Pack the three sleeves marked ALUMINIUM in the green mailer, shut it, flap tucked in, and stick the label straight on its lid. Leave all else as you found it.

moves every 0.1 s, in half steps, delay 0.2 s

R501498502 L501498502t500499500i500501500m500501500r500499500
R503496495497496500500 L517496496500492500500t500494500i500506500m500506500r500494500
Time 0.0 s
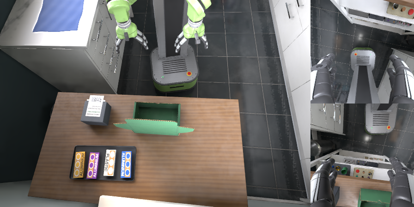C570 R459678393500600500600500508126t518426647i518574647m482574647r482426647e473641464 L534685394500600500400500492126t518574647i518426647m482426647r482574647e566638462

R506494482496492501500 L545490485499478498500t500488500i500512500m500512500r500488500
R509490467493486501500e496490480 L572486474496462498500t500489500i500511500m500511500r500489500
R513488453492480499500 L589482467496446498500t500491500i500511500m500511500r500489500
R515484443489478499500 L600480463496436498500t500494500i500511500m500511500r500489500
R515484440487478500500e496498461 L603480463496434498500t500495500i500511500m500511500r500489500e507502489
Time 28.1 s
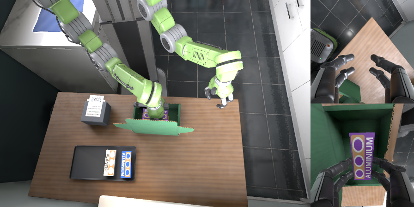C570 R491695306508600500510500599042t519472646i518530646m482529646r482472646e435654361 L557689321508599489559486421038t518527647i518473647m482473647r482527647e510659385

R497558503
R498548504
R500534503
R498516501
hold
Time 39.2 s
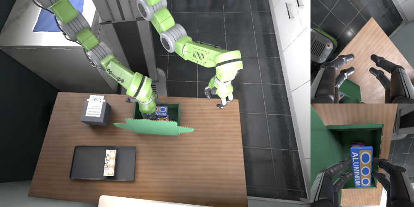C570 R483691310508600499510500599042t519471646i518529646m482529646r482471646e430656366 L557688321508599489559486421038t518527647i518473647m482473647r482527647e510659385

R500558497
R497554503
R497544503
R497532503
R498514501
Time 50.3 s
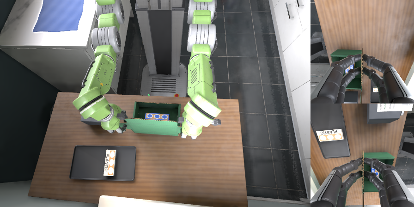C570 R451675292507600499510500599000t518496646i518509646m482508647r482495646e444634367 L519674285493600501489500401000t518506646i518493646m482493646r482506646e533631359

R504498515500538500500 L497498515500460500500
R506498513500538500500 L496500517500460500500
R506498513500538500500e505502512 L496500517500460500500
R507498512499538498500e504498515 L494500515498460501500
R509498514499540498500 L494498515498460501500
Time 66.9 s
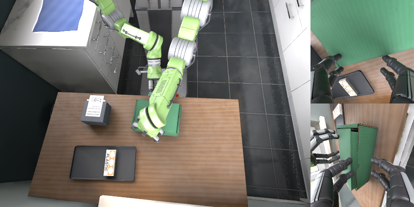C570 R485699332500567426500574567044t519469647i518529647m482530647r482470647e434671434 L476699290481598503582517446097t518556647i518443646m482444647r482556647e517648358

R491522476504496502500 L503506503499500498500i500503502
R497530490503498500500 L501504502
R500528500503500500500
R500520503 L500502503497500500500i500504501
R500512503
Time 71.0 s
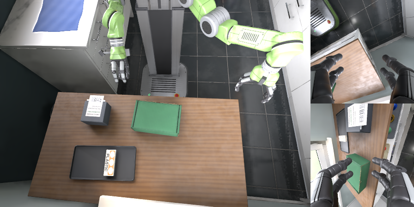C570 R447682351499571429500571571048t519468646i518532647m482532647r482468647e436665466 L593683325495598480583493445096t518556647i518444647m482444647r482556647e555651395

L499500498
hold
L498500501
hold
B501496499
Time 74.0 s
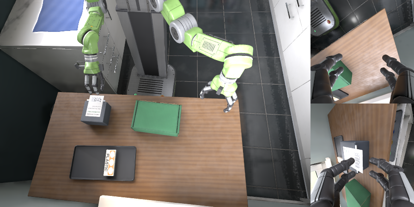C570 R410697342493571430507571571031t519476646i518523646m482523646r482477646e409671462 L554683317494598481579493439096t518556647i518444647m482444647r482556647e521651390

R498504478
R498500494i500503501r500497501
hold
hold
hold
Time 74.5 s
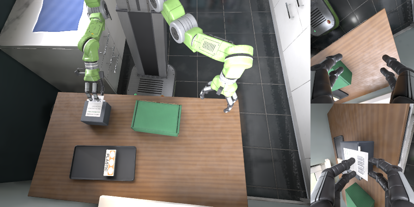C570 R409700336492571430507571570031t519476647i518523647m482524647r482476646e410674455 L554683317494598481579493439096t518556647i518444647m482444647r482556647e521651390

hold
Rt500506500i500495500m500495500r500505500
hold
Rt500506500i500495500m500495500
Rt500506500i500495500m500495500r500505500
Rt499506500i500495500m500495500r500505500
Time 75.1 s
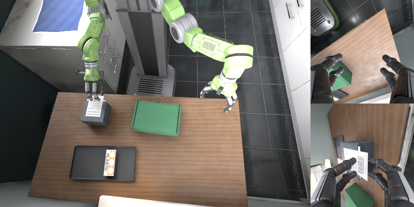C570 R409700336492571430507571570024t519480647i518521647m482521647r482479646e410674455 L554683317494598481579493439096t518556647i518444647m482444647r482556647e521651390

Rt499506500i500495500m500495500r500505500
Rt500506500i500495500m500495500r500505500
Rt500506500i500495500m500495500r500505500
Rt500506500i500495500m500495500r500505500
Rt500505500i500495500m500495500r500505500
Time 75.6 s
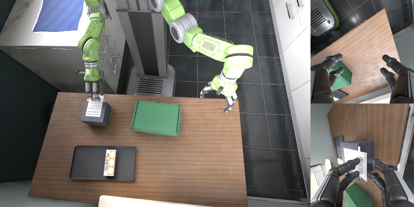C570 R409700336492571430507571570009t518489647i518514647m482514647r482486646e410674455 L554683317494598481579493439096t518556647i518444647m482444647r482556647e521651390

Rt500501499i500499500m500495500r500505500
Rm500499500r500505500
R500494503t500506497i500493497m500495497r500504498
R499484508t500513495i500484493m500486493r500512494
R501474517t500518492i500477489m500477488r500520489
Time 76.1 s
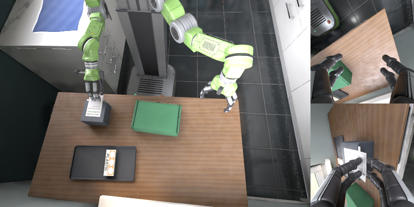C570 R409700336492570429507571570003t518493647i518511647m482509647r482491647e410674455 L554683317494598481579493439096t518556647i518444647m482444647r482556647e521651390

R502468527t500519490i500477487m500477487r500522487
R501462533t500517491m500480489r500521488
R504460539t500516491i500477487
R505454543i500477488
R505446546
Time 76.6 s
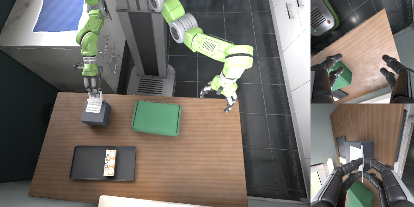C570 R410693341492571430507571570000t518497646i518508646m482505645r482494645e410672458 L554683317493598481579493439096t518556647i518444647m482444647r482556647e521651390

R512446539
R528450527
R548464501
R571482472502502499500
R584494453
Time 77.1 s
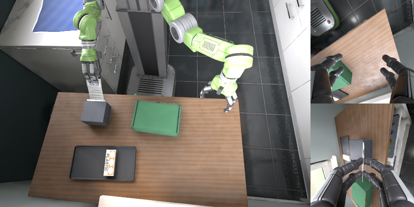C570 R413680351492570429507571570000t518497646i518508646m482505645r482494645e405667464 L554683317493598481579493439096t518556647i518444647m482444647r482556647e521651390

R588496447500502500500
R588496449499502498500
R588496452499502498500
R588498452
R587496451500502500500
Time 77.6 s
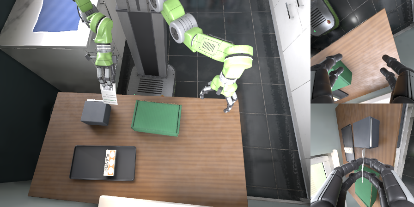C570 R434677340491571430508571570000t518497646i518508646m482505645r482494645e404672440 L554683317494598481579493439096t518556647i518444647m482444647r482556647e521651390

R585496452
R585496452
R585498452500500497500
R587498451
R585496452499500498500
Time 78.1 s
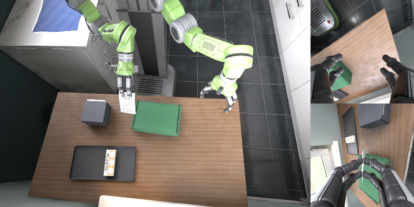C570 R457677326489571430510571570000t518497646i518508646m482505645r482494645e419671420 L554683317494598481579493439096t518556647i518444647m482444647r482556647e521651390

R585496452
R581498453499502498500
R573498457
R552498469
R524498488
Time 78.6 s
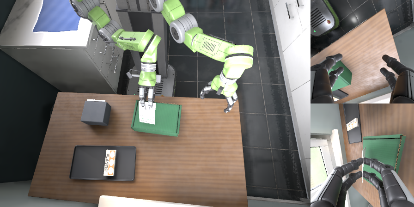C570 R481676313488571430511571570000t518497646i518508646m482505645r482494645e437665404 L554683317494598481579493439096t518556647i518444647m482444647r482556647e521651390

R503500500
hold
hold
hold
Rm500481490
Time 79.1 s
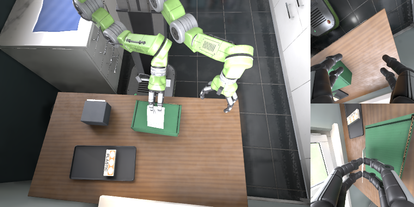C570 R488676309488570430512571570000t518497646i518508646m482505645r482494645e443663400 L554683317494598481579493439096t518556647i518444647m482444647r482556647e521651390

R497500500
hold
hold
hold
R495514507504496505500
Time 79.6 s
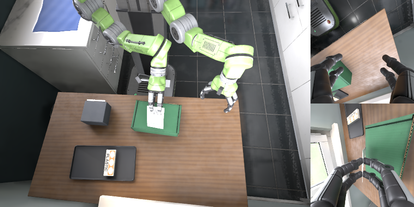C570 R488677308488570430512571570000t518497646i518508646m482505645r482494645e442663400 L554683317493598481579493439096t518556647i518444647m482444647r482556647e521651390

R495526509511490507500
R496526511521492503500
R499518511530496498500
R499514508536500496500
R500514506538500492500
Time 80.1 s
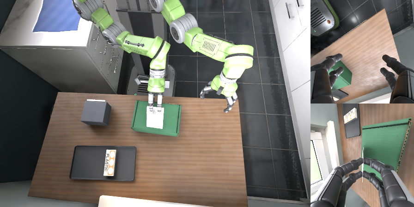C570 R487681310489576435506565575000t518497646i518508646m482505645r482494645e442663400 L554683317493598481579493439096t518556647i518444647m482444647r482556647e521651390

R500514503538500492500
R498518504539500493500
R498518501536500493500
R497520497536500493500
R496524495536500493500
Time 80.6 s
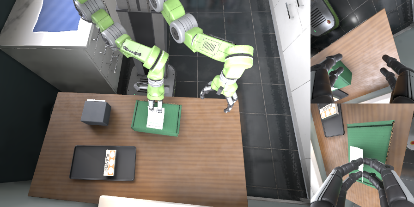C570 R488686312493593464509536593000t518497646i518507646m482505645r482494645e445655390 L554683317493598481579493439096t518556647i518444647m482444647r482556647e521651390

R495522494533500493500
R496514495522500495500
hold
R498498504
hold
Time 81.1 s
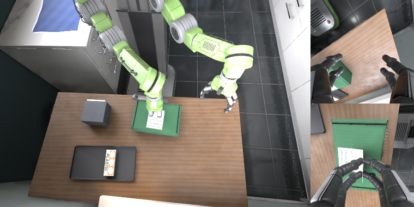C570 R487692311498600493510508599000t518497646i518507646m482505645r482494645e446647378 L554683317494598481579493439096t518556647i518444647m482444647r482556647e521651390

hold
hold
hold
R498498504
hold
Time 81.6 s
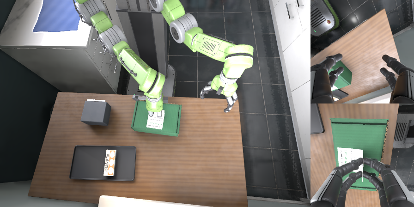C570 R487692311499600493510507599000t518497646i518507646m482505645r482494645e446647378 L554683317493598481579493439096t518556647i518444647m482444647r482556647e521651390

hold
hold
hold
R498498501504500499500t500508496i500488495m500490496r500511495
R498500501509500498500t500499500i500499500m500499500r500501500
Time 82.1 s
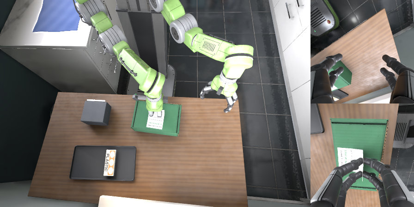C570 R487692311499600493510507599000t518497646i518507646m482505645r482494645e446647378 L554683317493598481579493439096t518556647i518444647m482444647r482556647e521651390

R497500503513500497500i500501500m500501500r500499500
R498500504516500497500t500499500i500502500m500501500r500499500
R498502504519500497500t500499499i500502499m500502499r500498499
R498504507519500497500t500498499i500503499m500502499r500498499
R497508505517500496500t500490500i500509500m500509500r500490500
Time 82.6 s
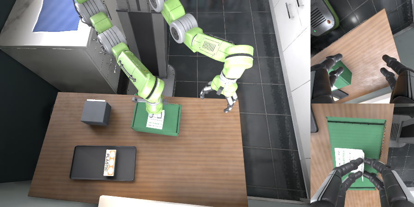C570 R487693312500600504510496599000t518495647i518509646m482508646r482492646e446644375 L554683317493598481579493439096t518556647i518444647m482444647r482556647e521651390

R498512507517500496500t500484501i500517501m500515501r500485501
R498514507516500497500t500481500i500524500m500519501r500481501
R497514505514500498500t500482500i500528499m500519501r500481501
R497514505510500497500t500482500i500530497m500519500r500480500
R499510508506500498500t500482500i500528496m500514500r500480500
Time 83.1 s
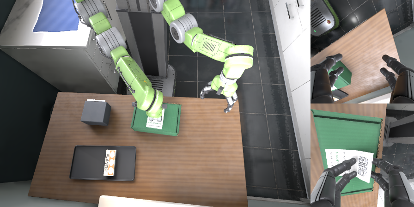C570 R487696313503598520510480598036t518476646i518528646m482524646r482476646e447639368 L554683317494598481579493439096t518556647i518444647m482444647r482556647e521651390

R499510511t500482501i500524497r500481501
R497508513t500480501i500518498r500480501
R496510511t500484501i500494502r500483501
R496512508t500485501i500484503r500484500
R497512505i500485503
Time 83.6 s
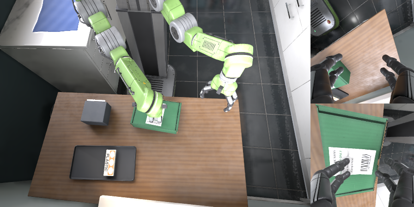C570 R488696315504597522510478597080t519461645i518558643m482541647r482460646e447638367 L554683317494598481579493439096t518556647i518444647m482444647r482556647e521651390

R497512505t500496501i500495501r500498501
R495512507t500500501i500499501m500499500r500501501
R495512509t500505501i500494500m500493500r500508501
R495512512t500509500i500487499m500487499r500514500
R496510514t500510499i500485498m500487498r500516499
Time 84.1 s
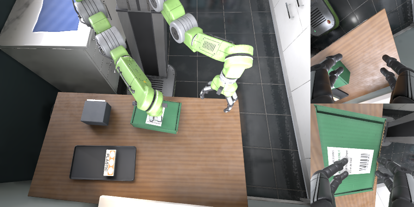C570 R488696315504598522510478597069t519459646i518544647m482540647r482456646e447639368 L554683317493598481579493439096t518556647i518444647m482444647r482556647e521651390

R497508515t500505500i500492499m500495499r500508499
R497506515t500492501i500508501m500511501r500492501
R499502517t500488501r500489501
R499502517t500488501
Rt499490501r500495500
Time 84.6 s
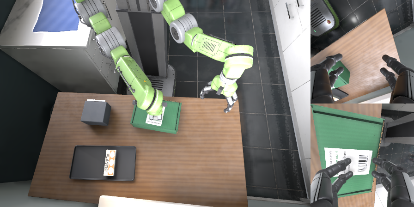C570 R488696317504597522510477597054t519465646i518535646m482535646r482465646e446640369 L554683317493598481579493439096t518556647i518444647m482444647r482556647e521651390

Rr500497500
Rt499493501
Rr500499500
R497504503t500491501i500503500m500502500r500497500
R498492501493504501500t500490501
R497480497483508504500i500502500r500498500
R496484485475510505500t500499500
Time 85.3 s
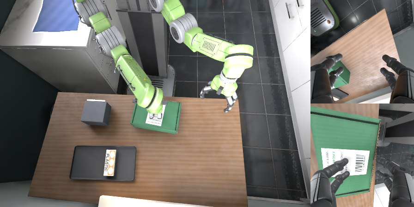C570 R488696318503597523510477597066t518459646i518541647m482541647r482459646e446640370 L554683317493598481579493439096t518556647i518444647m482444647r482556647e521651390

R492496475473512505500t500505499
R491514474477510504500t500506499
R493522480483506504500
R497528490488504502500
R499526498493502501500
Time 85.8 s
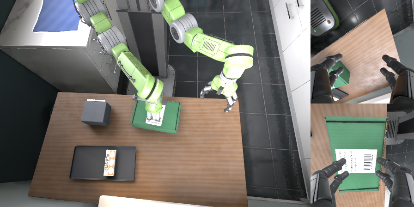C570 R487695313501600503519497598072t518455646i518543647m482542647r482457646e445646375 L554683317493598481579493439096t518556647i518444647m482444647r482556647e521651390

R498518504
hold
hold
Rr500500501
R498510504t500498500i500504500m500505500r500498501
